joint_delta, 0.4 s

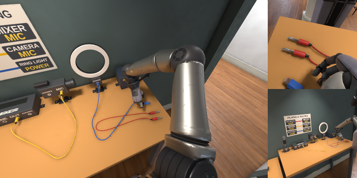R joints 136 45 12 92 134 82 66, 381 -355 35, -11 -49 -87, -68 67 -29, 19, tips 14 17 90, 14 61 91, 5 37 63, -9 34 55. Torso joints 715. Base. Head -40 46. Camera 112 -54 550, 53 -45 -72, -64 -77 0

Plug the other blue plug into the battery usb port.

R512508485527479471517497t500503500i500498500m500500500r500500499 B500500500
